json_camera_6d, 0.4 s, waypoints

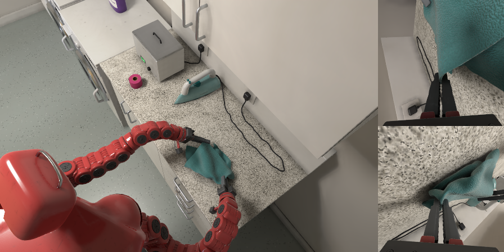R 165 249 1280, 4 -40 92, -63 -72 -28, 6. L 88 79 1342, 84 26 47, -54 40 74, 3. Camera 1290, 0 -47 -88
{"right": {"position": [0.165, 0.249, 1.280], "rotation": [-0.773, 0.569, 0.281, -0.633, -0.720, -0.284], "gripper": 0.006}, "left": {"position": [0.088, 0.079, 1.342], "rotation": [-0.008, 0.879, -0.476, -0.537, 0.398, 0.744], "gripper": 0.003}}

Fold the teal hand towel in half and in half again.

{"right": {"position": [0.165, 0.249, 1.277], "rotation": [-0.773, 0.569, 0.280, -0.633, -0.720, -0.283], "gripper": 0.044}, "left": {"position": [0.088, 0.078, 1.342], "rotation": [-0.007, 0.880, -0.474, -0.534, 0.398, 0.746], "gripper": 0.000}}
